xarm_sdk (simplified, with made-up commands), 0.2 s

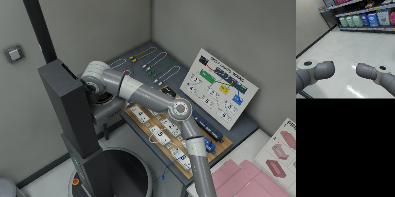R -65 -876 1008, -62 -76 -21, -61 63 -48, 30, tips 0 -28 158, 30 125 156, 0 25 160, -30 125 157. Base. Camera -326 -817 2187, 41 50 -76, 77 -64 0
arm.set_servo_cartesian([-64.8, -876.4, 1008.0, -113.3, -58.5, 160.7])
arm.set_gripper_position(165)
arm.move_thumb(0.0, -27.5, 157.6)
arm.move_index(30.3, 125.2, 156.3)
arm.move_middle(0.0, 25.3, 160.1)
arm.move_ring(-30.3, 124.7, 156.8)
base.move(0.0, 0.0, 0.0)

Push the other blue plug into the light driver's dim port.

arm.set_servo_cartesian([-73.4, -869.1, 981.5, -129.9, -59.4, 179.6])
arm.set_gripper_position(163)
arm.move_thumb(0.0, -27.4, 157.4)
arm.move_ring(-30.3, 124.2, 157.1)
